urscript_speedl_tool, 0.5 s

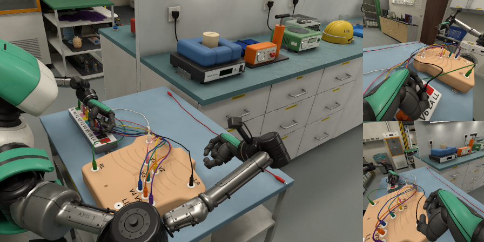R 86 524 634, -68 73 6, 9 0 100, 5, tips 18 33 106, 18 61 108, 6 44 74, -10 40 66, -21 39 59. L -261 632 892, 1 67 -75, -100 2 0, 1, tips 18 -35 107, 18 -57 108, 6 -45 62, -10 -43 55, -22 -42 50. Base. Camera 1523, 3 53 84, 100 -5 0

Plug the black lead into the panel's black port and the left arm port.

speedl(in_tool([0.000, 0.000, 0.000, 0.00, 0.00, 0.00]), a=5) # right
rq_move(243) # right
set_thumb([0.000, 0.000, 0.000]) # right
set_index([0.000, 0.000, 0.000]) # right
set_middle([0.000, 0.000, 0.000]) # right
set_ring([0.000, 0.000, 0.000]) # right
set_little([0.000, 0.000, 0.000]) # right
speedl(in_tool([0.001, 0.000, -0.001, 0.00, 0.00, 0.00]), a=5) # left
rq_move(243) # left
set_thumb([-0.004, 0.043, 0.024]) # left
set_index([-0.009, -0.041, 0.022]) # left
set_middle([0.000, 0.002, 0.023]) # left
set_ring([0.000, 0.004, 0.014]) # left
set_little([0.000, 0.003, 0.011]) # left
set_base([0.000, 0.000, 0.000])
